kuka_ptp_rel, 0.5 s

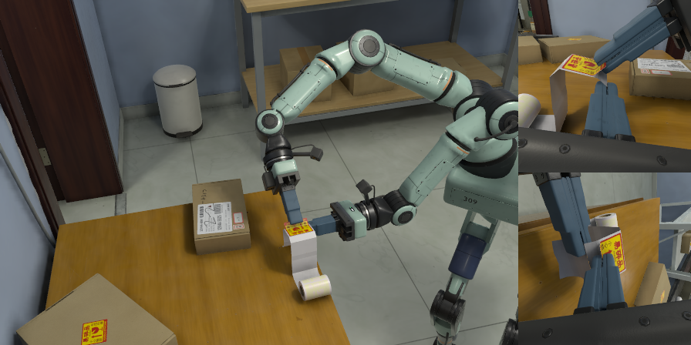R joints 66 37 48 74 16 57 -7, 451 -397 108, 52 60 -60, 39 46 80, 0. L joints -64 81 -27 76 -164 52 -11, 432 -377 71, 76 -65 0, -64 -75 -17, 0. Torso joints 275. Camera 1183 48 875, -65 -47 -60, -55 83 -6

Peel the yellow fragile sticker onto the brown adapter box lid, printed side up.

R: GRIP(0.0)
L: GRIP(0.0)
